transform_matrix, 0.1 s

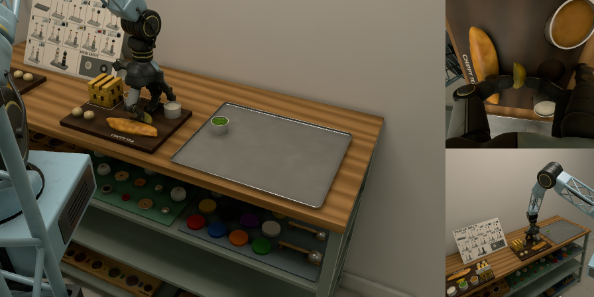R 692 -63 893, -9 4 -100, 93 -35 -10, 19, tips 0 -23 158, 30 112 167, 0 19 160, -30 112 166. Camera -404 -405 1600, 80 8 -60, 10 -99 1
matrix: 0.356 0.930 -0.091 0.692 0.935 -0.354 0.039 -0.063 0.004 -0.099 -0.995 0.893; gripper: 0.019; thumb: 0.000 -0.023 0.158; index: 0.030 0.112 0.167; middle: 0.000 0.019 0.160; ring: -0.030 0.112 0.166

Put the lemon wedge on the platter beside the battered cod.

matrix: 0.356 0.930 -0.093 0.692 0.935 -0.354 0.040 -0.063 0.004 -0.101 -0.995 0.900; gripper: 0.028; thumb: 0.000 -0.027 0.158; index: 0.030 0.120 0.161; middle: 0.000 0.024 0.160; ring: -0.030 0.117 0.163
